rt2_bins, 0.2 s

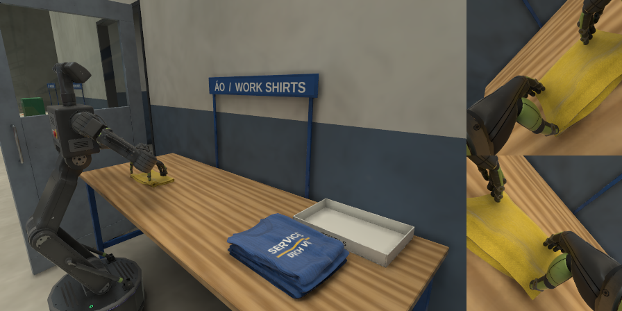R 406 -85 50, 1 0 -100, 95 30 1, 84, tips 15 -3 124, 21 96 126, 4 96 125, -13 97 122, -28 97 106. L 378 114 49, 0 0 -100, -99 11 0, 84, tips 15 3 124, 21 -96 126, 4 -97 126, -13 -97 122, -27 -95 107. Base. Camera -260 -1667 619, 61 75 -26, 77 -64 -3

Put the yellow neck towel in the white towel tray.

0 128 129 119 128 128 128 33 128 128 128 128 128 128 128 128 128 128 128 128 128 128 128 129 128 120 128 128 128 31 128 128 128 128 128 128 128 128 128 128 128 128 128 128 128 128 128 128
